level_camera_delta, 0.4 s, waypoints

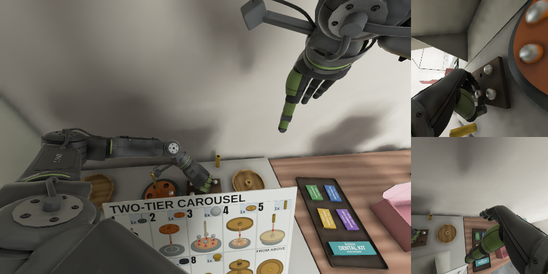R 175 198 282, 0 100 0, 48 0 88, 96, tips 15 -12 123, 21 106 124, 4 106 125, -13 107 122, -28 104 102. L -3 627 354, 41 87 28, -56 0 83, 8, tips 18 -30 106, 18 -62 108, 7 -44 73, -10 -40 64, -22 -39 58. Base. Camera 641, 0 70 71, 100 0 0

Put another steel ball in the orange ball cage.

R500500500 L500496500500500500492t501493497i502509496m500500496r500500496l501499497 B500500500
